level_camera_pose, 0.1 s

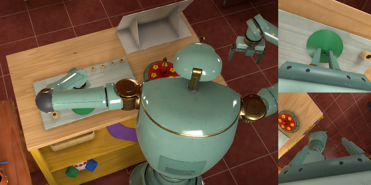R 485 1223 970, 1 100 0, 99 -1 -12, 110. L -256 1562 961, 1 100 1, -91 1 -42, 25. Camera 2393, 2 84 54, 100 -2 0
R621806492501600500599499488110 L436891490501600501409501458025

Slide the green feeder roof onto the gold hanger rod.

R621806493501600500599499487110 L436885490501600501409501458000
